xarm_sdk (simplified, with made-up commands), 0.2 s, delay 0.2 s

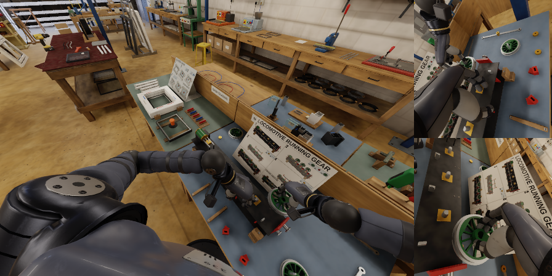R 431 -158 190, 1 0 -100, 85 52 0, 21, tips 16 28 124, 24 63 125, 6 64 125, -10 43 56, -22 42 51. L 329 11 228, 0 0 -100, -17 99 0, 37, tips 15 -21 124, 24 -73 125, 7 -73 125, -10 -40 66, -21 -39 59. Base. Camera 121 35 771, 60 30 -74, 45 -89 0
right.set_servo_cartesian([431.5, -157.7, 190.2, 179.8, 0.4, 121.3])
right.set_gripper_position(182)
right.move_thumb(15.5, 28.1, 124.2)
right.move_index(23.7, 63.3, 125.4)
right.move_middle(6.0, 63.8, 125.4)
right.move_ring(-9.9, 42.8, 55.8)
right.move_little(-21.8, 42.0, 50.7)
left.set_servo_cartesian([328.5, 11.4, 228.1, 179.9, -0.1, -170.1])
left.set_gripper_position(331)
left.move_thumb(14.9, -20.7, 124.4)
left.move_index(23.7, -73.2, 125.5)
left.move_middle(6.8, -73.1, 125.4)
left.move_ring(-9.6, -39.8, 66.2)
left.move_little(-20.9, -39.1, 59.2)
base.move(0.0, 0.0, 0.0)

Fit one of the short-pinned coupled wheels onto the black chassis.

right.set_servo_cartesian([410.1, -75.5, 179.4, 179.8, 0.3, 149.3])
right.set_gripper_position(48)
right.move_thumb(18.8, 61.1, 110.7)
right.move_index(20.9, 47.0, 119.4)
right.move_middle(5.0, 46.5, 117.4)
right.move_ring(-10.0, 43.1, 55.7)
right.move_little(-21.3, 41.7, 50.9)
left.set_servo_cartesian([328.2, 11.8, 227.8, 179.9, -0.1, -170.1])
left.set_gripper_position(335)
left.move_thumb(15.1, -19.8, 124.4)
left.move_index(23.7, -72.9, 125.5)
left.move_middle(6.8, -73.2, 125.3)
left.move_ring(-9.7, -39.7, 66.1)
left.move_little(-20.6, -39.1, 59.2)
base.move(-0.1, 0.0, 0.0)
